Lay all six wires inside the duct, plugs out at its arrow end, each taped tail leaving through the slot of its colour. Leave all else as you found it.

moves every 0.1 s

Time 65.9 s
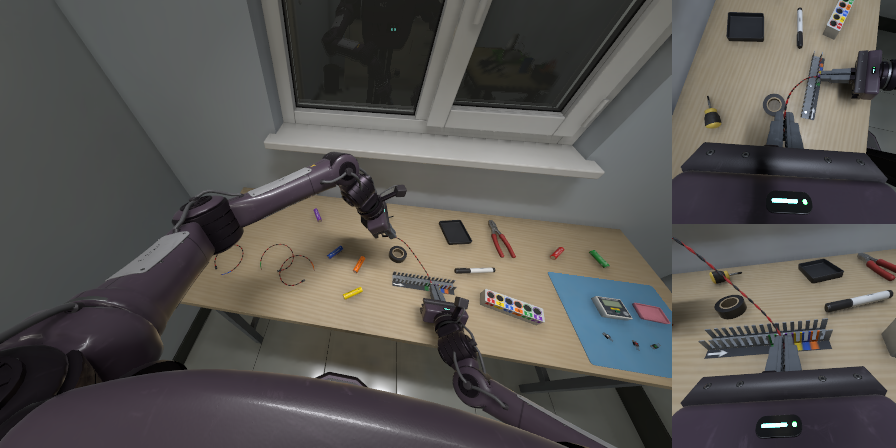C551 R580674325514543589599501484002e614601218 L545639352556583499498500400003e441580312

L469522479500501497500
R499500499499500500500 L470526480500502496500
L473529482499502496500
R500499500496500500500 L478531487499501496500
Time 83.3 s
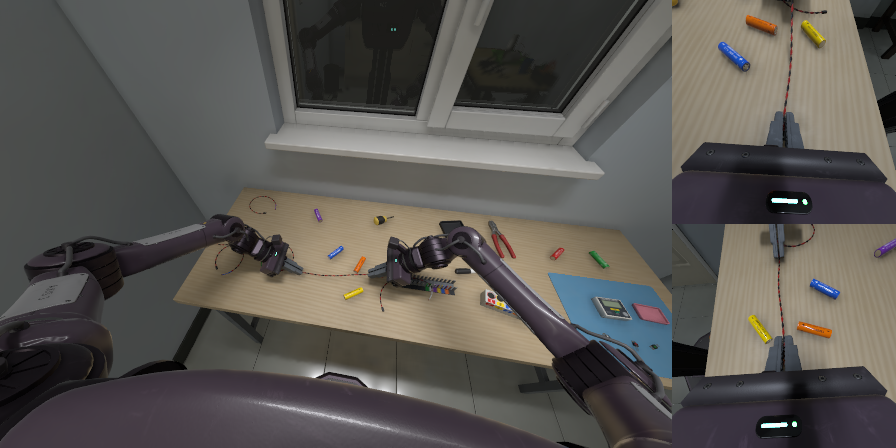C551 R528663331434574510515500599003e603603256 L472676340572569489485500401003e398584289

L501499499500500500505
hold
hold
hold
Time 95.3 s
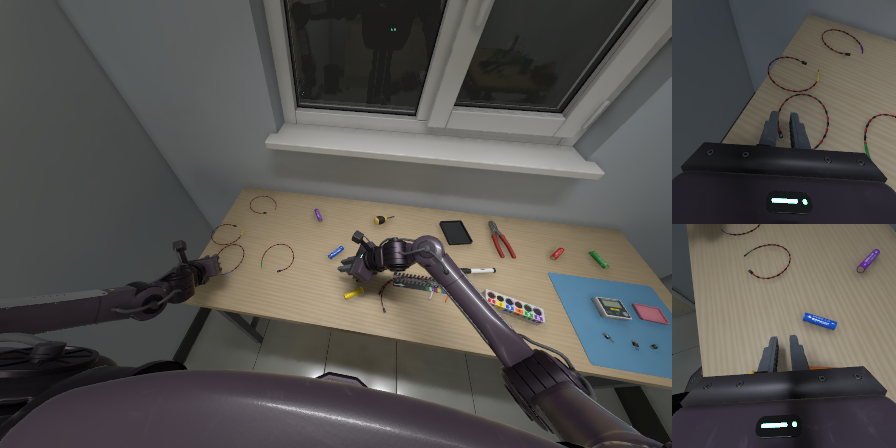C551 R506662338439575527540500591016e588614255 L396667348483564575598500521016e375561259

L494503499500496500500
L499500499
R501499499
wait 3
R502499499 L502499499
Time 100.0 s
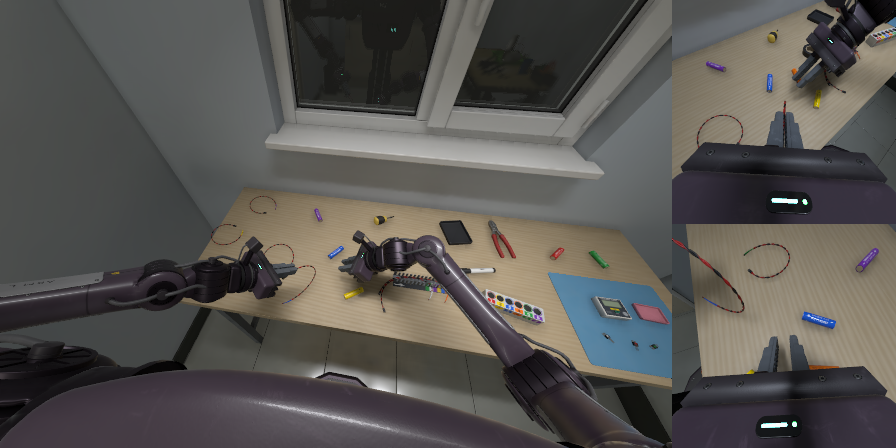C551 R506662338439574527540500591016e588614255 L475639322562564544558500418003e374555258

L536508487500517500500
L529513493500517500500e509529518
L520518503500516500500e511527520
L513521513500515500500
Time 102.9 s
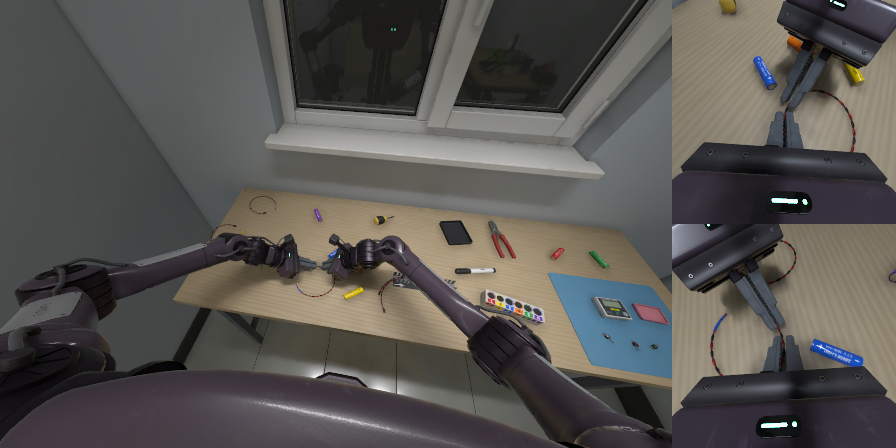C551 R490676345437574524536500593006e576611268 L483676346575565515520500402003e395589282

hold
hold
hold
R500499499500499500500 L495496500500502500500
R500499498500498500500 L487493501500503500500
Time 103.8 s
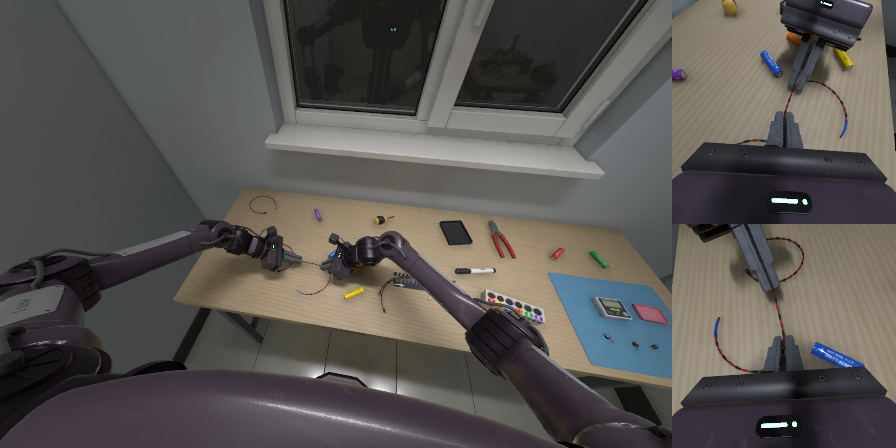C551 R490676345436574518527500596006e575608271 L469670348576564507509500400003e392582283

R503499499500493500500 L457489506500508500500
R502499498500493500500 L457492506500508500500
R502499498500495500500 L458496506500509500500e512485522
R501499498500496500500 L460498506500509500500e517483526
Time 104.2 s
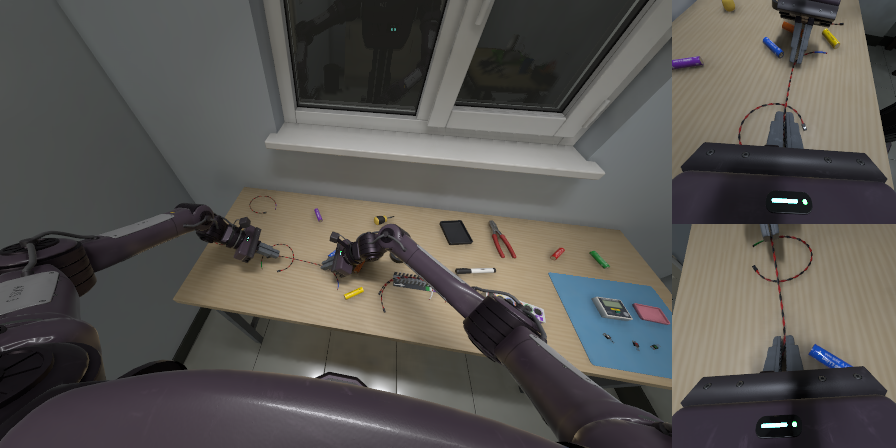C551 R490676345434574512518500598006e574605275 L449667351577564497496500400003e393576288

R500499499 L464497506500508501500e519486525
R500499499500499500500 L471498504500507501500e519491522
R501499498 L481499502500505501500e516496516
R501499498 L490499500500503501500e512499511
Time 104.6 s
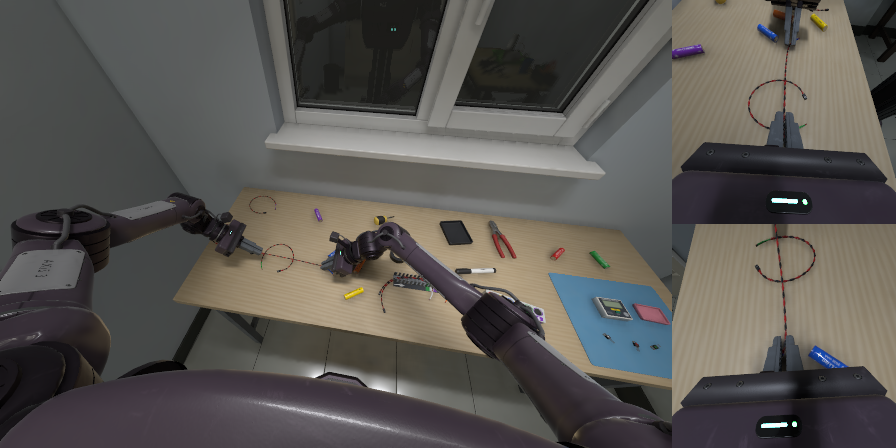C551 R490676345434574510516501599006e574604276 L436667353576564489486500401002e399571296

L496499498500502500500e508501506
Le505502504
hold
R501499499501500500497
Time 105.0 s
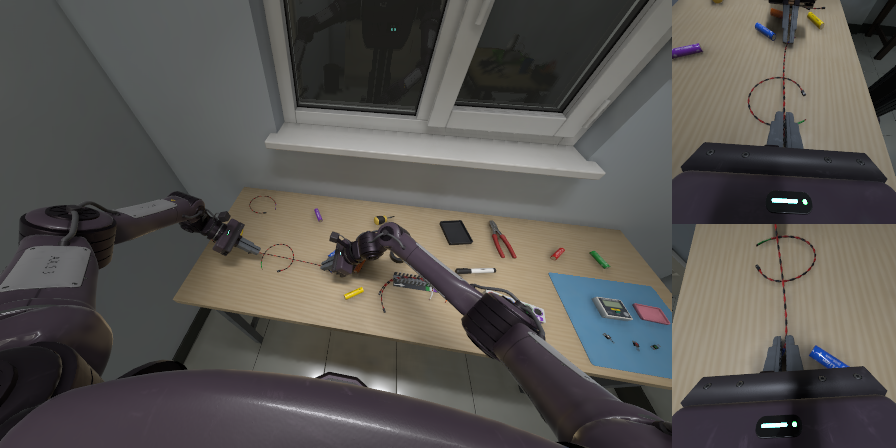C551 R490676345434574510516501599006e574605276 L435666354576564488484500401002e400571297

hold
hold
R501499498500500500505
hold
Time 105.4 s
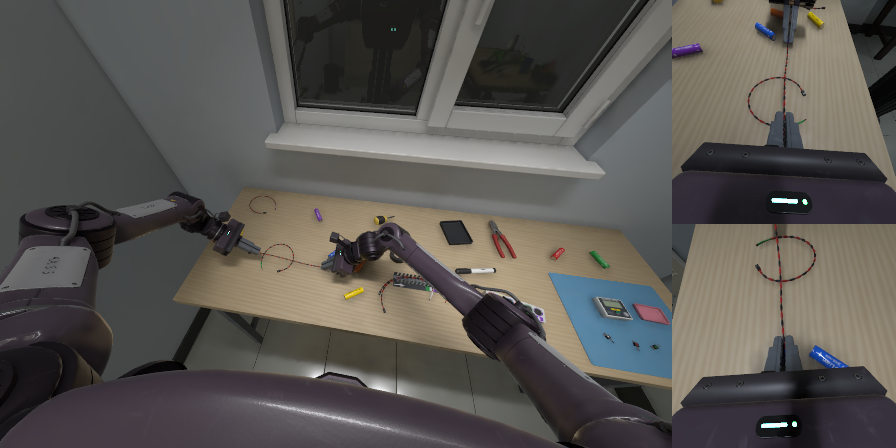C551 R490676345434574511516500599003e574605275 L435667353576564488484500401002e400571297

R501499499500500500505
hold
R500499499500500500505
hold
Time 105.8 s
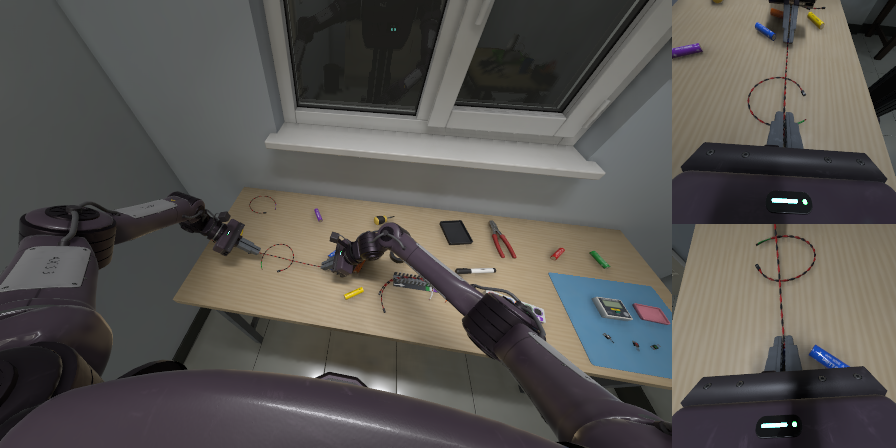C551 R490676345434575510516500599003e574605276 L435667353576564488484500401002e400571297

hold
hold
hold
hold
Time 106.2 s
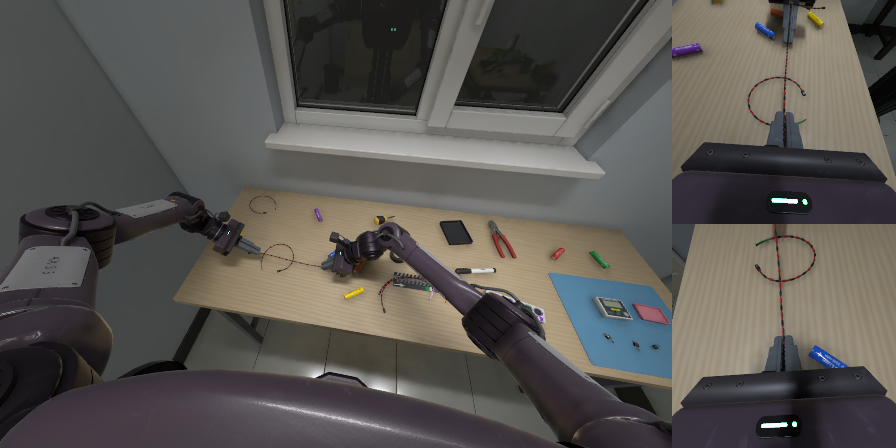C551 R490676345434575510516500599003e574605276 L435667353576564488484500401002e400571297

hold
hold
L501498498
hold
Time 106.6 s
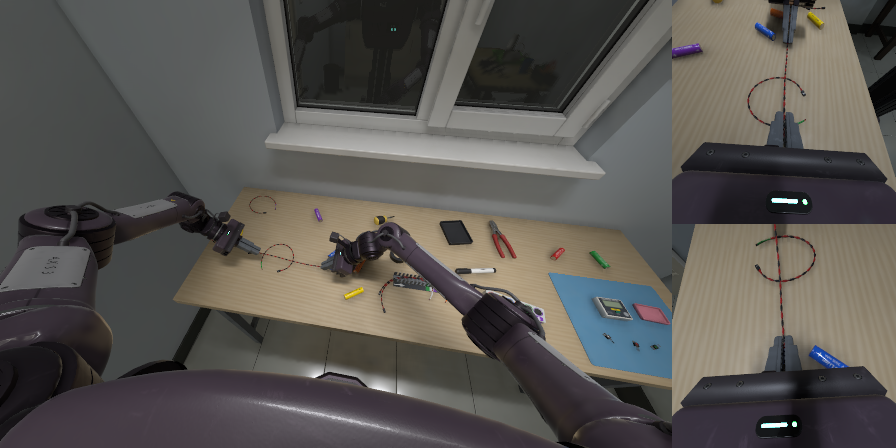C551 R490676345434575510516500599003e574605276 L435666353576564488484500401002e400571297

hold
hold
R503493498500501501500 L504492498
R507485497500502501500 L508483499500500501500
R512477496500505501500 L513472499e489478496
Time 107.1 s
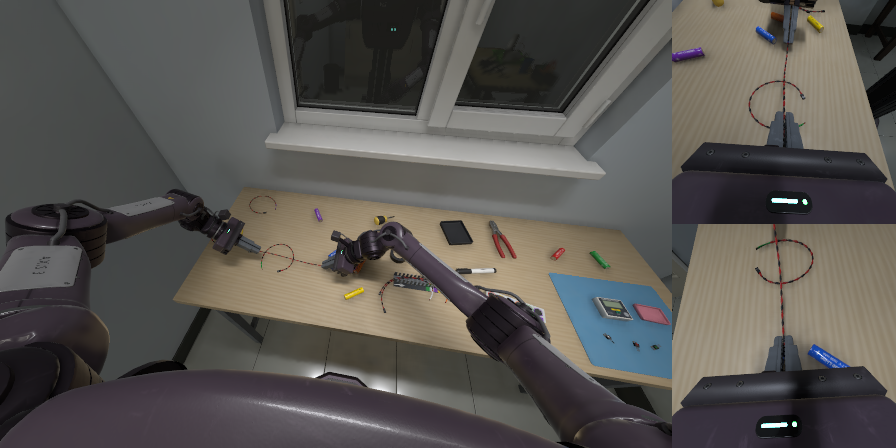C551 R492673344434574511517500598003e577605274 L436663353575565488485500401002e398568296

R517472495501507501500 L520465499501499502500e486475492
R523475494501510501500 L529466499e491482492
R528482493501513502500 L536471500500499502500
R534491492501515503500 L543478500500499503500
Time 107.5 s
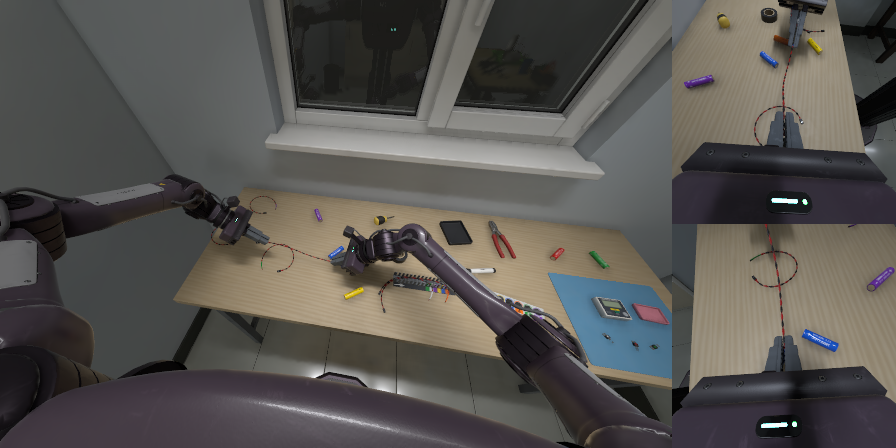C551 R499664343435573521530499596003e589607265 L446651354574567490486500401002e392559292

R537497492501516503500 L547482501500499503500
R538500491501517502500 L549484501500498503500
R539500491501517502500 L549484500501498503500
R538499491502517502500 L548484499501498503500
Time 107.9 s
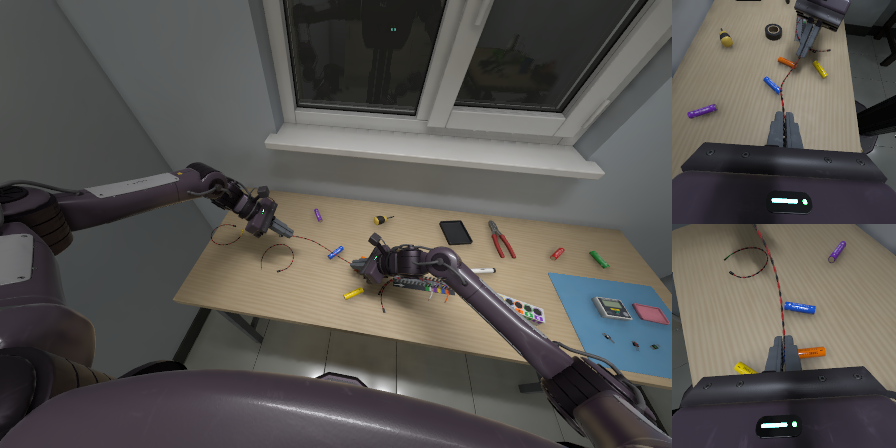C551 R518663339441570539555500583003e601609249 L469642355570571492488500401002e394558294

R538499491502517502500 L548485500501499503500
R538500491502517502500 L549486499501499503500
R538500492502517502500 L549487498500498503500
R538500492502517502500 L549487498500498503500
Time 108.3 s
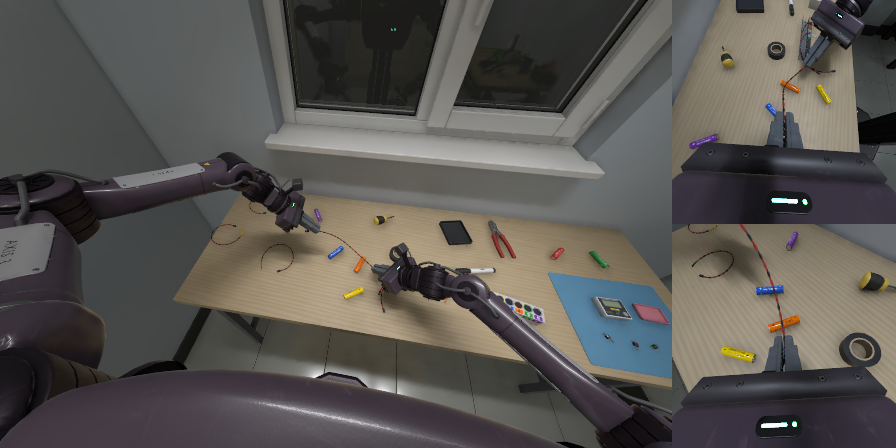C551 R534662336451567556575500566003e610606234 L490637355567574494491500400002e401558301

R538500491502517502500 L549487497501499503500
R538499491503517501500e509492472 L549489497501499503500
R538499490503517501500 L550490496501498503500
R538500490502518501500 L549492496501498503500
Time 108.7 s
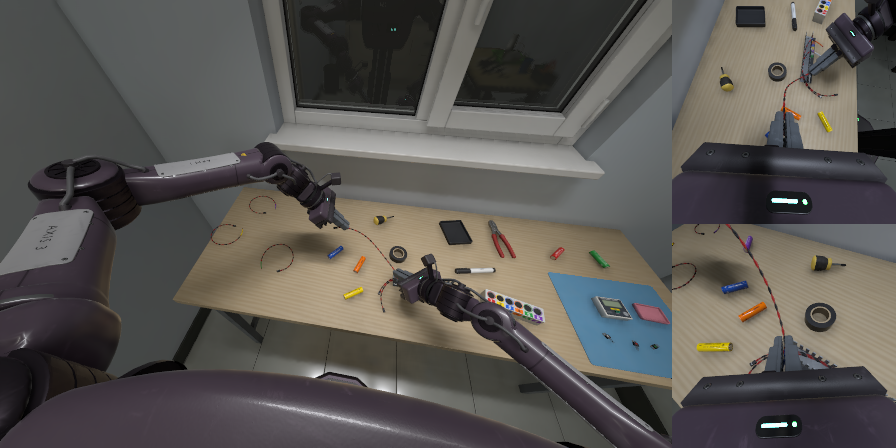C551 R551662332466564569590500544003e615601221 L512632354563577495493500400002e413558309

R539500491502518501500 L549494496500498503500
R539500491503518500500 L549495496500498503500
R539501490503518500500 L549495496501498503500
R539503490503518500500 L548499495501498503500
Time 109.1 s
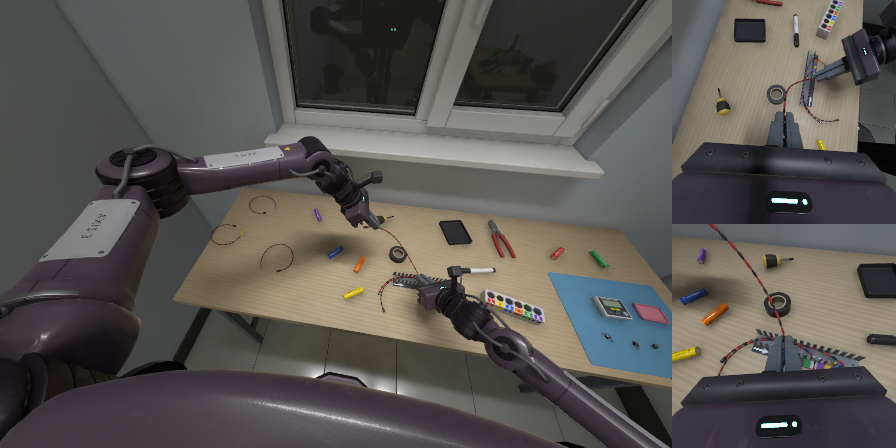C551 R569663328486561578598500518003e618595212 L535630353559580497496500400002e431557316

R538506490503518500500 L547503495501499504500
R537509491503517500500 L545508496501499503500
R533511492502516499500 L541510497500498502500
R524510493501512499500 L529509497500498502500
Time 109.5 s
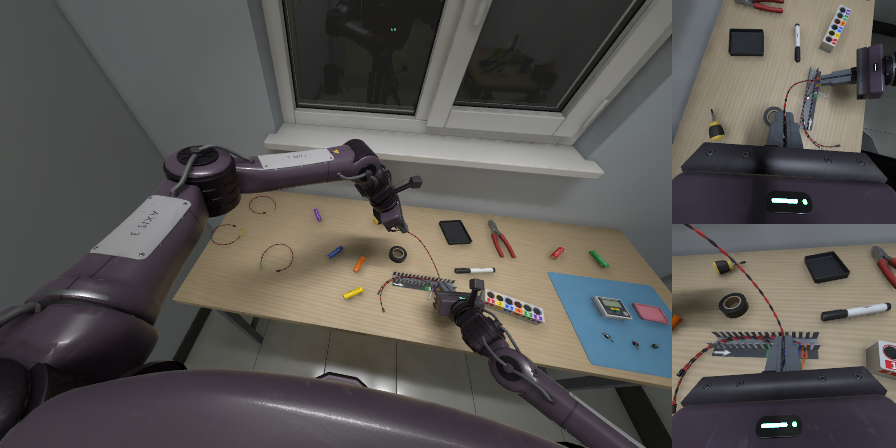C551 R585667325506558581600500492003e616595207 L555633352555583498498500400002e452558317

R515506495501508500500e493507495 L518505498
R507502497 L507502498
hold
hold
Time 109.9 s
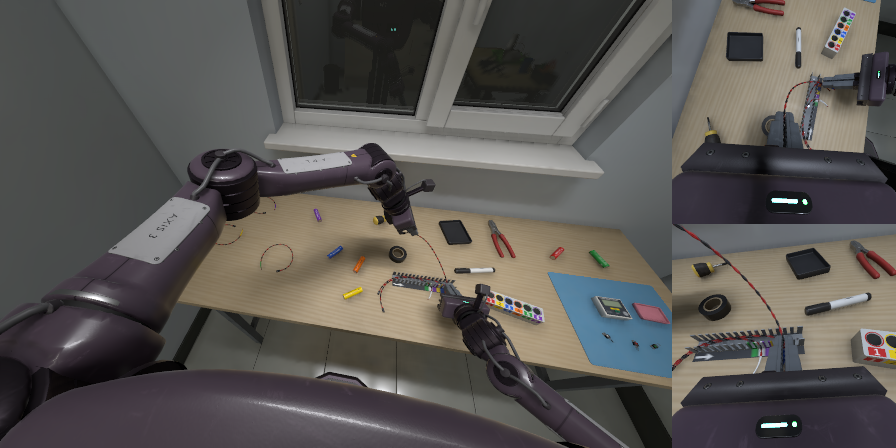C551 R590669324512558581599501485003e615596206 L560635352554584499499500400002e457559317

hold
hold
hold
R498499500 L498499499
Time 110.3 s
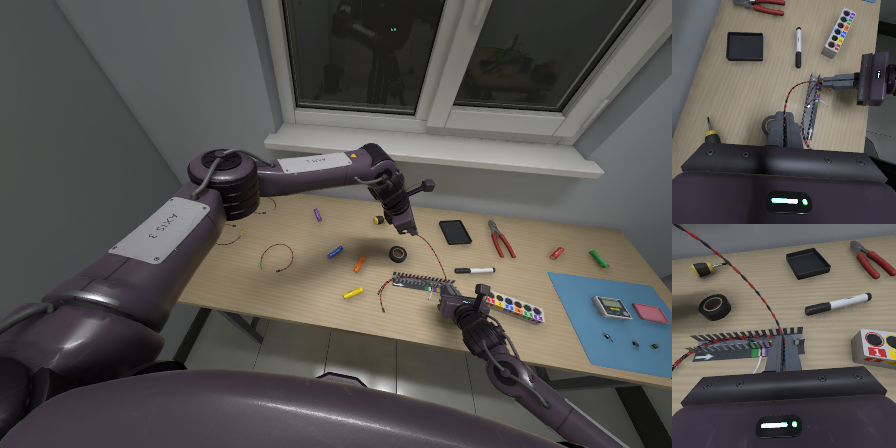C551 R590669324512558581599501485003e615596206 L560635352554584499499500400002e458559316

R497499500 L497499499
L497499500
hold
hold
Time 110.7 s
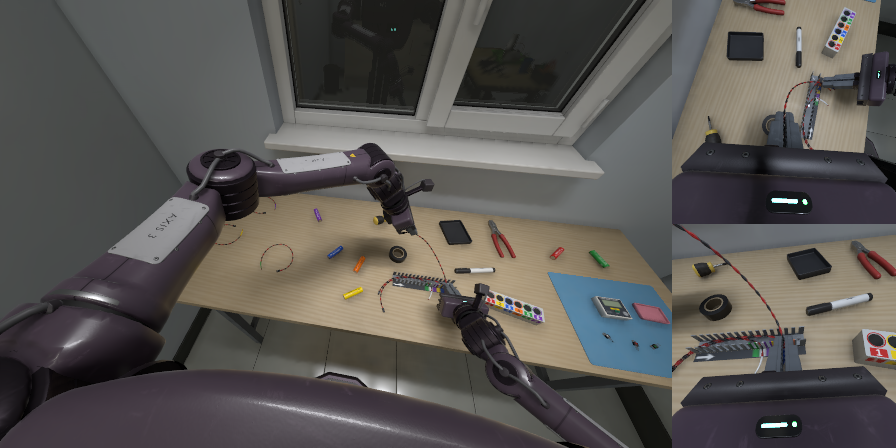C551 R590669324512558581599500485003e615597206 L560635352555584499499500400002e457559317

hold
R499500499 L499500499
R499502499 L499501499
R498505499 L498503498
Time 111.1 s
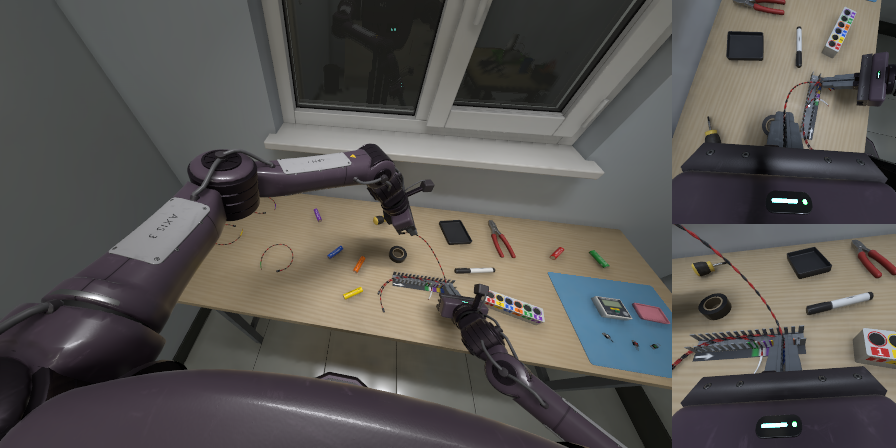C551 R589669324512558581599501485003e615597206 L560635352554584499499500400002e457559317

R498507499 L498504498
R499508499 L497505498
R499508499 L495506497
R499506499 L488510492500500499500
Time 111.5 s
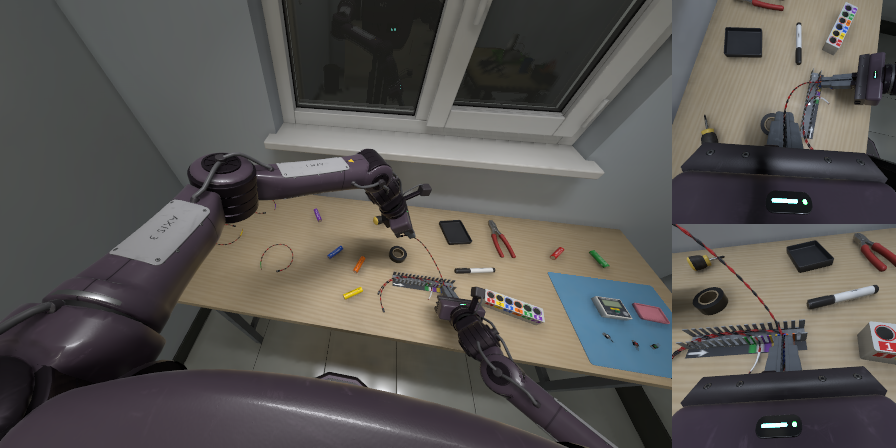C551 R589674324512558581599500485003e613599206 L558638351555584499499500400002e457561316

R499503500 L480514487500501498500
R498501500 L474519482500501497500
R498500499 L470522479500501496500
L470526478500502496500
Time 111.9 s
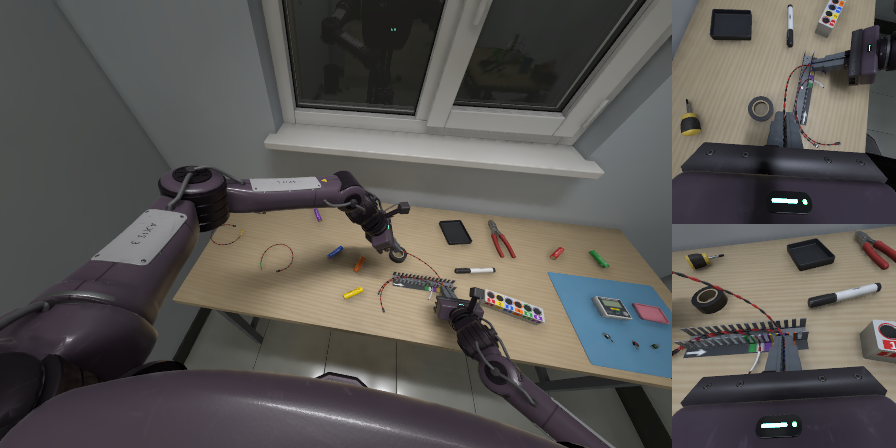C551 R589674324512558581599500485003e613600206 L547648343559581499497500400002e443566316

R500499499499500500500 L473527480500502496500
R500500499496500500500 L478530485500501496500
R500499499493500501500 L481532491500501496500
R499500499490500502500 L485532497499502496500
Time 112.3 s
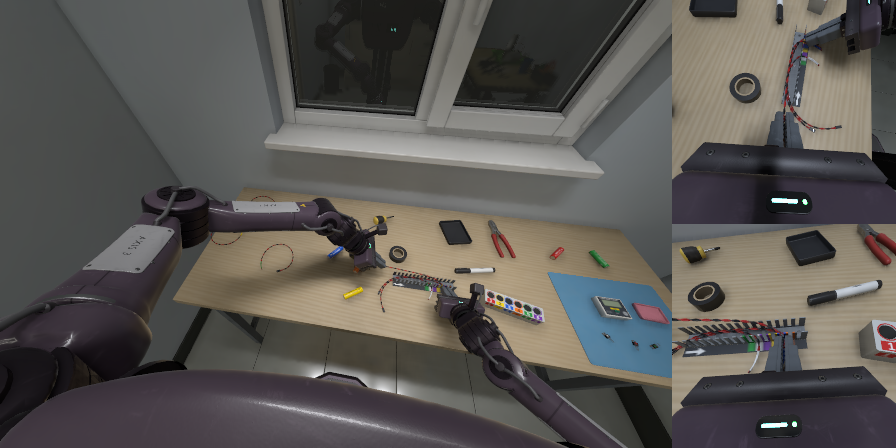C551 R590674324512562577599500485003e614599207 L539660338563578497495500400002e432574313

R498500498487500502500 L489531499499501496500
R498500498488500502500 L492528498500501497500
R499499498491500501500 L493524495501501498500
R499499497494500501500 L495517494
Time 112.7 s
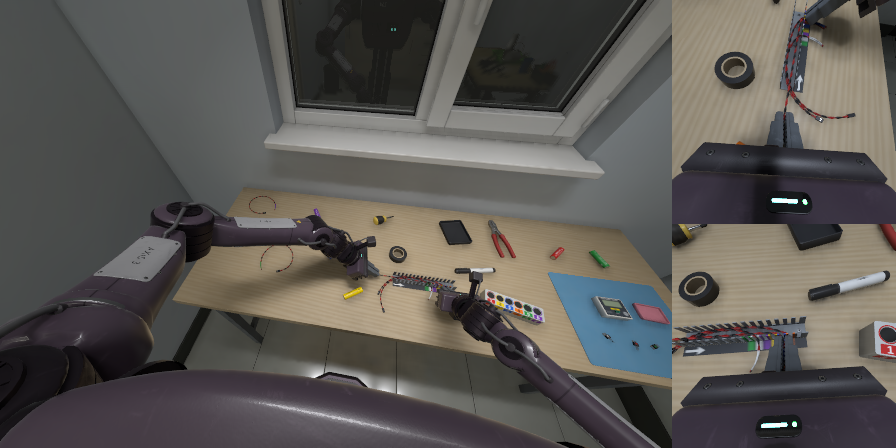C551 R589675324510574566599500484003e616597210 L536673337566575495493500400002e431581310

L495510494
L496504496
hold
hold
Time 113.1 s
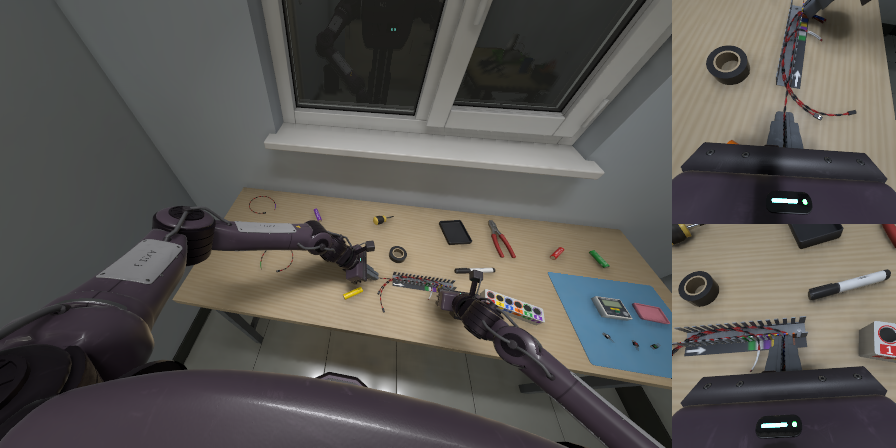C551 R589674324510575565599501484003e616597211 L535676335567574496493500400002e431583309

hold
hold
hold
L498498500500500500513
